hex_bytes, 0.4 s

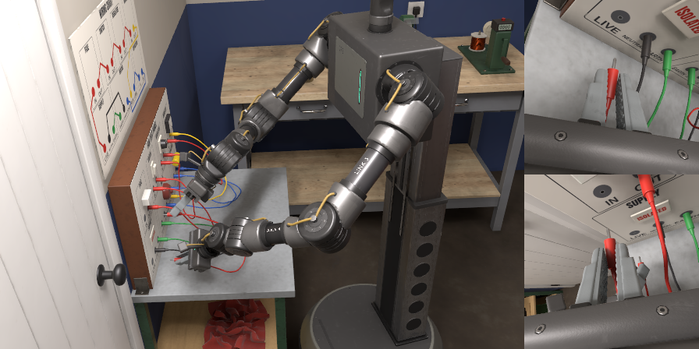R -288 896 1212, -70 67 -24, 1 34 94, 11. L -292 1051 1187, -70 62 36, 0 -50 87, 11. Base. Camera 1128, -3 54 84, 100 5 0

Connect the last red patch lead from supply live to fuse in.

8EB801956800800800FFF9147E893F800800800FF0800800800
